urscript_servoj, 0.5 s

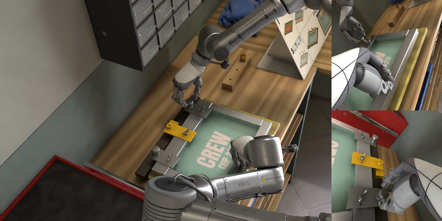R joints 88 64 -103 96 112 -27 -19, 703 -247 901, 1 -1 -100, 57 82 0, 26, tips 15 29 134, 26 72 135, 6 72 135, -11 43 71. L joints 90 31 -109 133 25 -64 103, 435 -84 878, 1 0 -100, -75 67 -1, 0, tips 18 -45 133, 24 -57 134, 6 -59 134, -11 -61 131. Torso joints 691. Base. Camera 222 631 1926, 38 -57 -73, -88 -45 -11
servoj([1.5442, 1.1131, -1.7939, 1.6689, 1.9478, -0.4796, -0.3305]) # right
rq_move(190) # right
set_thumb([0.015, 0.029, 0.134]) # right
set_index([0.026, 0.072, 0.135]) # right
set_middle([0.006, 0.072, 0.135]) # right
set_ring([-0.011, 0.043, 0.071]) # right
servoj([1.5704, 0.5478, -1.8989, 2.3280, 0.4288, -1.1135, 1.7891]) # left
rq_move(255) # left
set_thumb([0.018, -0.045, 0.133]) # left
set_index([0.024, -0.057, 0.134]) # left
set_middle([0.006, -0.059, 0.134]) # left
set_ring([-0.011, -0.061, 0.131]) # left
set_torso([0.691])
set_base([0.000, 0.000, 0.0000])

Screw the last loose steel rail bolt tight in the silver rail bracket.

servoj([1.3946, 1.0609, -1.5015, 1.4704, 2.1810, -0.8300, -0.8815]) # right
rq_move(191) # right
servoj([1.5539, 0.5418, -1.9102, 2.3148, 0.4164, -1.1103, 1.7882]) # left
rq_move(249) # left
set_thumb([0.017, -0.041, 0.134]) # left
set_index([0.024, -0.059, 0.135]) # left
set_middle([0.006, -0.061, 0.135]) # left
set_ring([-0.011, -0.062, 0.131]) # left
set_torso([0.690])
set_base([0.000, 0.000, -0.0003])
